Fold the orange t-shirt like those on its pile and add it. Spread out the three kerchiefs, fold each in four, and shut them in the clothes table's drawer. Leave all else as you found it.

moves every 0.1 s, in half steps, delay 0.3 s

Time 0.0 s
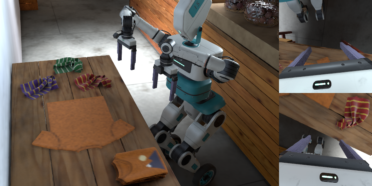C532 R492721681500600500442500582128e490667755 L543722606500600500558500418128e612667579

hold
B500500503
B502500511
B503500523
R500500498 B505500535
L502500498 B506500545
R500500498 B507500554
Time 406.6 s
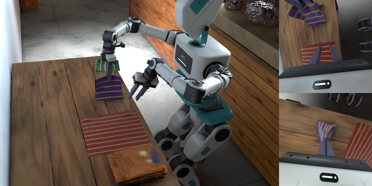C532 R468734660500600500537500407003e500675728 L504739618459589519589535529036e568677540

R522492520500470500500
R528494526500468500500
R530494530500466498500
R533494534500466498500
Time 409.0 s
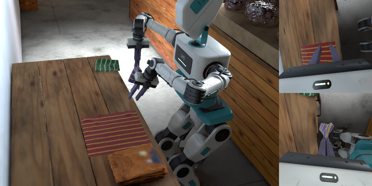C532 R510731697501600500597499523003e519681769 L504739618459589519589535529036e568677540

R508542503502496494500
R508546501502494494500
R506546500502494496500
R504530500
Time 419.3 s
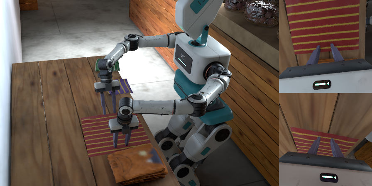C532 R474760608513593465594500534045e498692699 L491760546493598519594500534046e571690536

L500500500
hold
hold
hold
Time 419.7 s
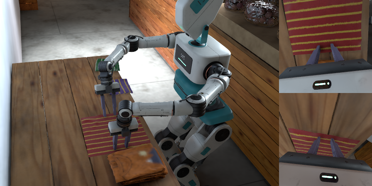C532 R474762608513593465594500534045e499693699 L491763546493598519594500535046e571691536

R500502500
R500504500 L500504500
R500506500 L500506500
R500508500 L500508498
R500510500 L500508498
L500510498
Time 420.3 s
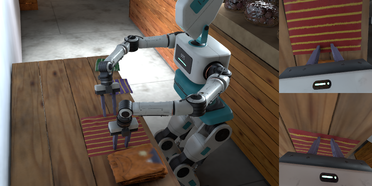C532 R474763608513593465594500534045e499694699 L491763545493598519594500535046e571691536

R500510500500500500492 L500510498500500498490
L500510498500500498490
R500508500 L502510498500500500490
hold
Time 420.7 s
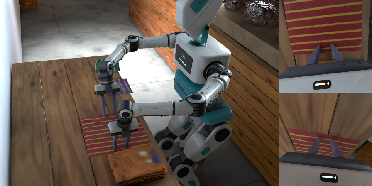C532 R474763608513593464594500534045e499694698 L491763545492598519594500535046e571691536

hold
L500510500
R500510500500500500492 L500510500500500498493
hold
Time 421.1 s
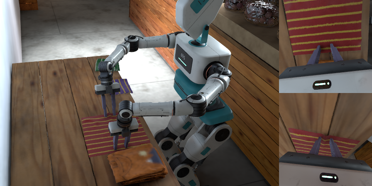C532 R474763608513592464594501534037e499694699 L491763545492598520594500535037e571691536

R498508500
R498508500502500500500
R500508500502500500492 L500508500500500500492
hold
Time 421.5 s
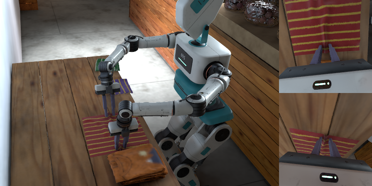C532 R474763608513592464594501535029e498694699 L491763545493598519594500535030e570691536

R500510500
hold
R500508500500500500493 L500508500500500498493
hold
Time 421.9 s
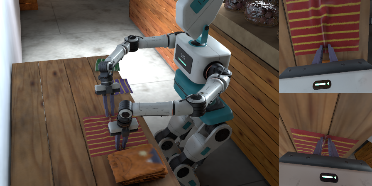C532 R474763607513593464594501534021e499694699 L491763545493598519594500535022e571691536

hold
hold
R498510500502500500494 L502508500500500500493
hold
hold
